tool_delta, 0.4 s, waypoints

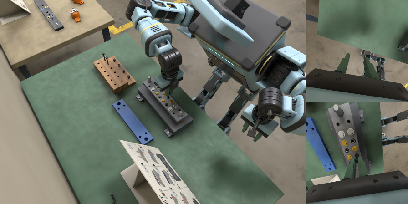R 44 887 660, 0 100 1, 82 0 57, 10. L 346 855 435, 0 100 -1, -65 1 76, 42. Base. Camera 1028, -2 82 57, 100 3 0

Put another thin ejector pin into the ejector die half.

R500500530500500499490 L500500500 B501501500
